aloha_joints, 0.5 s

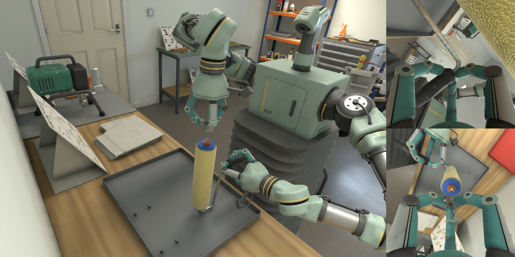R joints 122 7 -97 76 -99 117 -150, 484 15 341, 0 0 -100, 100 -1 0, 13, tips 0 -15 132, 13 8 132, -11 6 132. L joints 55 54 -75 124 -49 27 -5, 374 14 170, 0 -99 -12, 97 -3 25, 23, tips 0 17 128, 21 -10 131, -16 -6 130. Torso joints 323. Base. Camera 874 413 654, -57 -65 -50, -78 63 6
[0.954, 0.938, -1.310, 2.170, -0.856, 0.463, -0.096, 0.16, 0.000, 0.017, 0.128, 0.021, -0.010, 0.131, -0.016, -0.006, 0.130, 2.125, 0.128, -1.684, 1.332, -1.721, 2.043, -2.621, 0.09, 0.000, -0.015, 0.132, 0.013, 0.008, 0.132, -0.011, 0.006, 0.132, 0.323, 0.000, 0.000, 0.000]

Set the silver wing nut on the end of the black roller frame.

[0.956, 0.938, -1.311, 2.170, -0.856, 0.464, -0.093, 0.05, 0.001, 0.015, 0.127, -0.003, -0.003, 0.116, 0.002, -0.004, 0.118, 2.110, 0.127, -1.691, 1.348, -1.719, 2.021, -2.742, 0.00, 0.000, -0.010, 0.129, 0.005, 0.002, 0.127, -0.005, 0.003, 0.128, 0.323, 0.000, 0.000, 0.000]
